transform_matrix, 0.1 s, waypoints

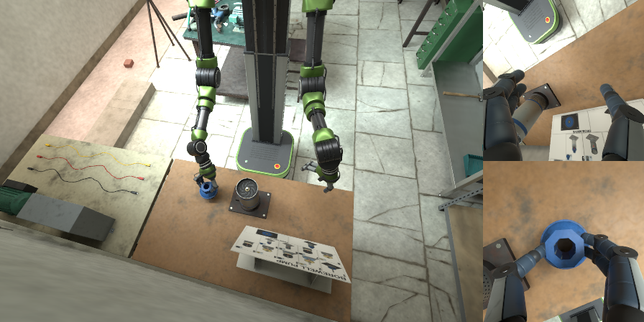R 667 -164 900, 37 -15 -92, -35 -94 1, 47, tips 0 -30 144, 12 34 146, -12 34 146. L 577 347 1037, -17 -24 -96, 56 78 -29, 116, tips 0 67 146, 12 -66 147, -12 -66 147. Base. Camera 1019 224 1961, -44 -21 -87, -24 96 -10
right matrix: 0.861 -0.353 0.368 0.667 -0.321 -0.936 -0.146 -0.164 0.395 0.007 -0.919 0.900; gripper: 0.047; thumb: 0.000 -0.030 0.144; index: 0.012 0.034 0.146; middle: -0.012 0.034 0.146
left matrix: -0.812 0.558 -0.171 0.577 0.583 0.777 -0.236 0.347 0.002 -0.291 -0.957 1.037; gripper: 0.116; thumb: 0.000 0.067 0.146; index: 0.012 -0.066 0.147; middle: -0.012 -0.066 0.147
base: 0.000 0.000 0.000

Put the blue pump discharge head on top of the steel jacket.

right matrix: 0.902 -0.168 0.398 0.669 -0.153 -0.986 -0.068 -0.165 0.403 0.000 -0.915 0.961; gripper: 0.032; thumb: 0.000 0.000 0.133; index: 0.012 0.006 0.138; middle: -0.012 0.006 0.138
left matrix: -0.812 0.558 -0.170 0.576 0.583 0.777 -0.236 0.348 0.000 -0.291 -0.957 1.038; gripper: 0.117; thumb: 0.000 0.068 0.145; index: 0.012 -0.066 0.146; middle: -0.012 -0.067 0.146
